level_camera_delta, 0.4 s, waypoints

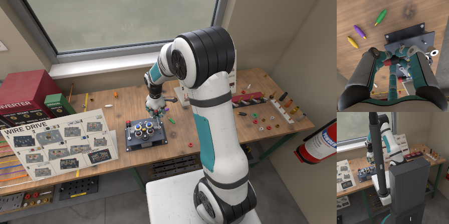R -64 716 534, -1 100 -1, -84 -1 -54, 23, tips 0 -16 145, 21 -8 145, 14 19 146, -11 15 146, -26 -9 146. Base. Camera 1702, 0 80 60, 100 0 0

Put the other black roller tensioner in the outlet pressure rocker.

R503522498501499502485t499515491i478507487m484479485r515477483l525511485 B500500500
